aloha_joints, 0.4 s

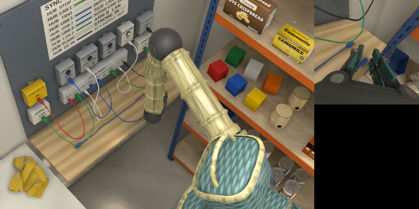R joints 112 13 -8 114 47 57 4, 650 -543 64, 37 -76 -54, -90 -43 0, 26. Torso joints 784. Base. Camera 41 466 1696, 30 -48 -82, -76 -65 11
[1.961, 0.225, -0.139, 1.984, 0.823, 0.986, 0.069, 0.23, 0.784, 0.000, 0.000, 0.000]

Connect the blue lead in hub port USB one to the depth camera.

[1.913, 0.190, -0.098, 1.872, 1.168, 1.012, -0.028, 0.23, 0.784, 0.000, 0.000, 0.000]
